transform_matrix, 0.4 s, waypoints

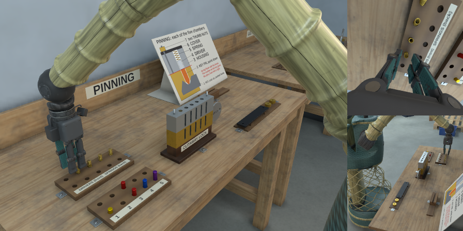R 814 -156 59, -1 0 -100, -94 34 1, 27. Camera 303 390 564, 31 -83 -46, -94 -35 -1
matrix: -0.335 -0.942 -0.006 0.814 -0.942 0.335 -0.001 -0.156 0.003 0.006 -1.000 0.059; gripper: 0.027

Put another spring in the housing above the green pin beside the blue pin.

matrix: -0.328 -0.945 -0.005 0.814 -0.945 0.328 0.004 -0.157 -0.002 0.006 -1.000 0.042; gripper: 0.024
